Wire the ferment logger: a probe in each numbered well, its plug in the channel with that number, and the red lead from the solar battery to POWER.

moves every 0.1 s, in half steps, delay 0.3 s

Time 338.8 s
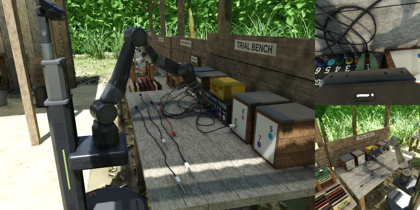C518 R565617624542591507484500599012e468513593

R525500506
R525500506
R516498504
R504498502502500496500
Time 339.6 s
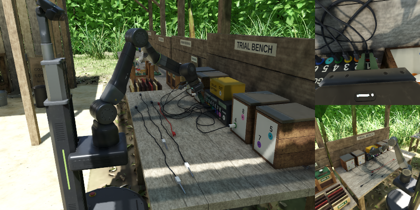C518 R567617625542591507484500599012e470514594

R497498499500500500500
hold
hold
hold
R497498499
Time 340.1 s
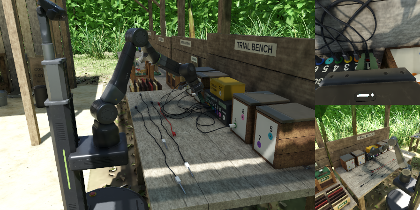C518 R567617625542590507484500599012e470514594

hold
hold
hold
R497498499500500500511
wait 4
R499498498
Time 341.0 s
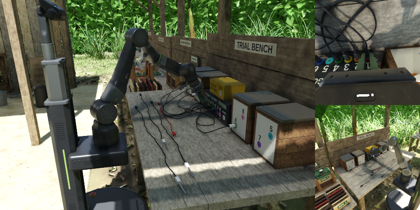C518 R567617625542590507484500599012e470514594

R497496499
R489488497
R477478497
R466460494
R459446485500502500500
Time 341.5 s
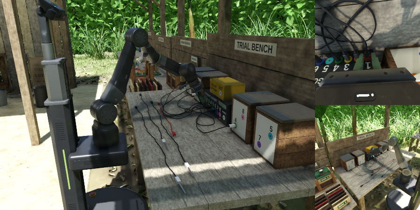C518 R566617625542591507484500599023e470514594

R454446453501510502500
R454458421501518502500
R461476393500528500500
R468494377498532501500
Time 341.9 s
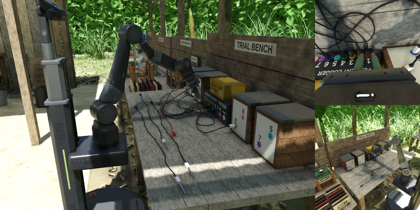C518 R559608622542590506485500599023e462509590

R473502370498534501500
R475502369500536500500
R473502370500536500500
R473502370500534500500
